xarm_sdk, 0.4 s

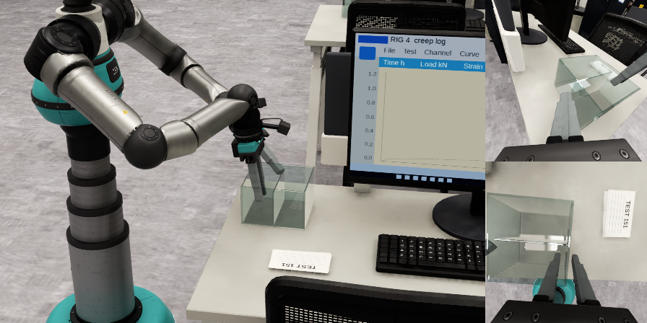R 438 -78 86, 17 -1 -99, -5 -100 0, 22. L 455 82 73, 67 -55 -50, -47 -83 30, 0. Camera 728 -1702 927, -18 89 -42, 98 19 -2
right.set_servo_cartesian([438.2, -77.8, 85.8, -179.9, -9.8, -3.0])
right.set_gripper_position(238)
left.set_servo_cartesian([455.5, 82.0, 73.2, 149.2, -54.6, -3.6])
left.set_gripper_position(0)

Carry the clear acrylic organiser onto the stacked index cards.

right.set_servo_cartesian([437.6, -76.9, 78.3, -179.9, -9.8, -2.6])
right.set_gripper_position(100)
left.set_servo_cartesian([450.4, 69.5, 69.6, 149.7, -54.4, -3.4])
